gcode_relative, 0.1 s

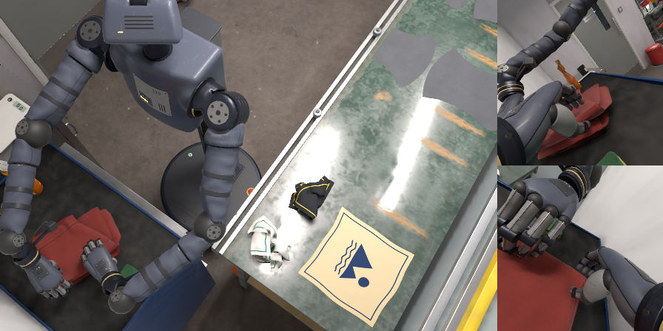R 680 15 225, 0 0 -100, 32 95 0, 36, tips 15 21 124, 21 73 125, 4 72 125, -13 73 122, -28 75 109. L 546 60 223, -17 -50 -85, 27 80 -53, 36, tips 15 -21 125, 21 -73 125, 4 -72 125, -12 -73 121, -27 -75 109. Base. Camera 518 609 1581, -31 -22 -92, -55 84 -2

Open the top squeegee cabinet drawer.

T1 G91 G1 X2.0 Y5.9 Z2.0 A0.0 B0.0 C0.0 S43.0
T1 M100 (index) 0.0 1.0 0.0
T2 G91 G1 X1.8 Y5.8 Z1.8 A0.0 B0.0 C0.0 S43.0
